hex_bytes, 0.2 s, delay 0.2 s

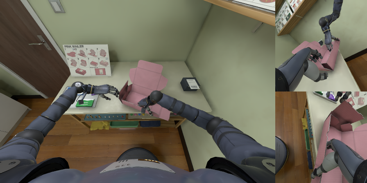R 58 637 315, 21 96 -17, -73 26 63, 96, tips 16 -12 123, 21 105 124, 4 110 125, -12 107 122, -28 103 103. L -180 552 379, 46 89 7, -88 46 -13, 57, tips 15 -13 124, 21 -81 125, 1 -90 125, -12 -81 122, -28 -83 109. Base. Head 0 52. Camera 1450, 0 79 62, 100 0 0

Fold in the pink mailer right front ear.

7FE7E57B28008008000008008008008008008008007F180680080080080080080075C88573A7DC8008125387FF86E8038007908028227CC8007F67997F98067B47FA800800800800800
